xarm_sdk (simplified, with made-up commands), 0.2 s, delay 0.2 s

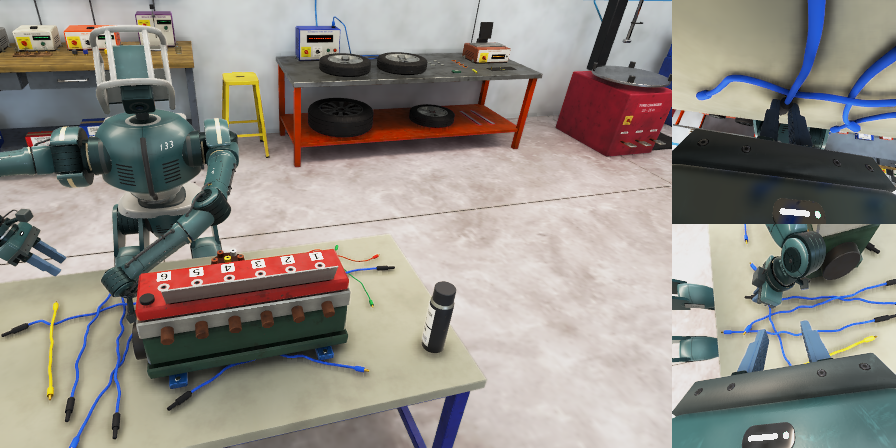R 419 -219 207, 5 66 -75, 100 -2 5, 46. L 345 -37 17, -64 21 -74, -30 -95 -1, 13. Base. Camera 1485 161 954, -80 26 -54, 28 96 5
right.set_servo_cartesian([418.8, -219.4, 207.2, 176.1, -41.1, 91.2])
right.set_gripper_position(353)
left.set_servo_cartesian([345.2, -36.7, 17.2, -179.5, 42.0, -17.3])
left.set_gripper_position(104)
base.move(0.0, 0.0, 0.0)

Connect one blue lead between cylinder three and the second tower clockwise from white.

right.set_servo_cartesian([418.8, -219.4, 207.2, 176.2, -41.2, 91.2])
left.set_servo_cartesian([328.5, -51.1, 72.6, -179.4, 35.5, -16.2])
left.set_gripper_position(0)
base.move(-0.2, 0.2, 0.0)
